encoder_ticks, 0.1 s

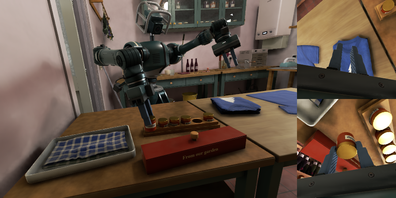R joints 87 62 -94 59 -79 74 -43, 548 -502 919, 19 14 -97, -61 79 0, 39. L joints 106 2 -100 58 -86 67 -18, 631 -48 1066, 43 -19 -88, -88 -30 -36, 18. Torso joints 385. Base. Camera 888 -768 1105, -76 60 -26, 64 77 -8
3043,2757,977,2719,1154,2885,1560,39,3250,2075,907,2703,1065,2805,1841,18,385,0,0,2048

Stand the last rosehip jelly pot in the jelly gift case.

3054,2737,977,2798,1127,2879,1663,29,3250,2076,907,2703,1065,2805,1841,18,385,0,0,2048
